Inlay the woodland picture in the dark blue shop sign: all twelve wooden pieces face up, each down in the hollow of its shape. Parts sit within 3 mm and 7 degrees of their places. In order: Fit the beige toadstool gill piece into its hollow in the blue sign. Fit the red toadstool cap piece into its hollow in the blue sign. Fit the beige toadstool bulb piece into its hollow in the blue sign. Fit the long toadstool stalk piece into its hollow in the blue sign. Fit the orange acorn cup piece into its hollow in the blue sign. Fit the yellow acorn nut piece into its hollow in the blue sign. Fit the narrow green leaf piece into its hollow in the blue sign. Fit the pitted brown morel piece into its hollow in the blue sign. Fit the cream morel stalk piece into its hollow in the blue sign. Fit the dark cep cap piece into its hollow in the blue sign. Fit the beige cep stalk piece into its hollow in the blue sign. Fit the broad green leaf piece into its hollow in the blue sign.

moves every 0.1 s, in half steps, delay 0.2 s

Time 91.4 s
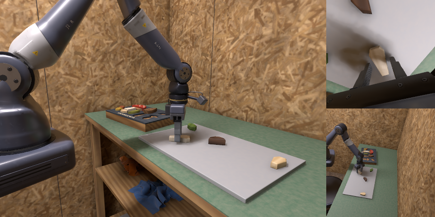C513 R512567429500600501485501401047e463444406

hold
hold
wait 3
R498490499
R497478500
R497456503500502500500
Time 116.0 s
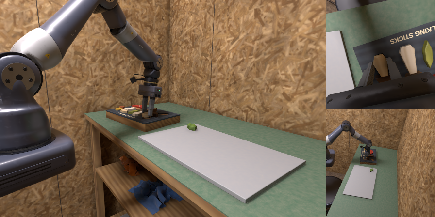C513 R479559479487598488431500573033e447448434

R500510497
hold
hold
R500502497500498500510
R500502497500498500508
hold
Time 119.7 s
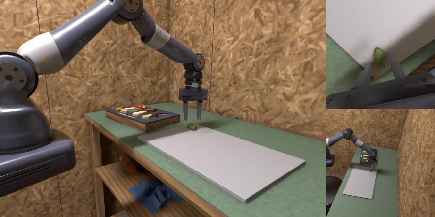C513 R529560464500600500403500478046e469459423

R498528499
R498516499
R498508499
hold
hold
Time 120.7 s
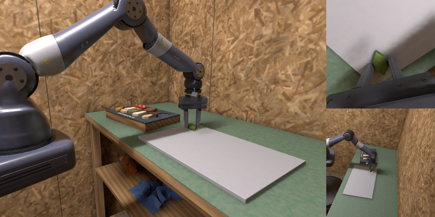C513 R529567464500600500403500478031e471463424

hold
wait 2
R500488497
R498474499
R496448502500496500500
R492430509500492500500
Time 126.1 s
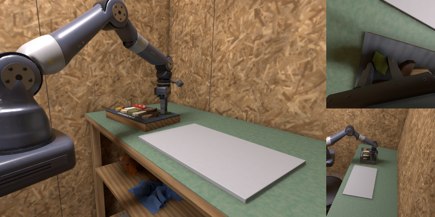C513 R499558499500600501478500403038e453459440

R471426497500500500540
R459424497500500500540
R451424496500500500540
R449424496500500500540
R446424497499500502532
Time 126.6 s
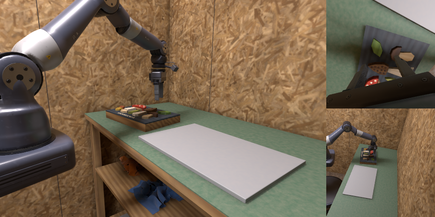C513 R490539499500600501478501403078e445448435

R451434496
R461446497
R474462497
R487480497
R494492498
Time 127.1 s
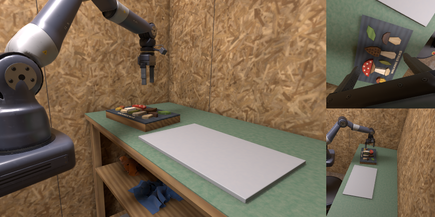C513 R479523498500600500478500403110e437439430

hold
hold
hold
hold
hold
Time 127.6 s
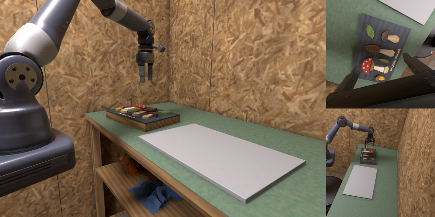C513 R478522498499600500478500403110e436439429

hold
hold
hold
hold
hold
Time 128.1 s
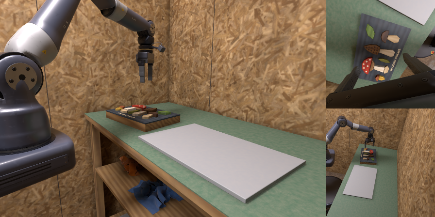C513 R478522498499600500478500403110e436439429

done
